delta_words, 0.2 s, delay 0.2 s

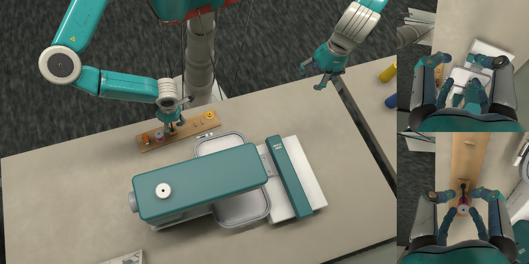R -79 958 425, -1 100 0, -26 0 -97, 38, tips 0 -26 123, 27 0 123, 0 26 123, -26 0 123. L 362 698 462, 0 100 1, 99 0 -13, 57, tips 0 35 123, 35 0 123, 0 -35 123, -35 0 123. Base. Camera 1066, 2 93 37, 100 -2 0

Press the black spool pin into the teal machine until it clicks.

R right 3 down 38 near 1 tipaway 0 close 13t500507500i494500500m500492500r508500500 L right 0 open 1t500499500i500500499m500500500r500500500 B500500500
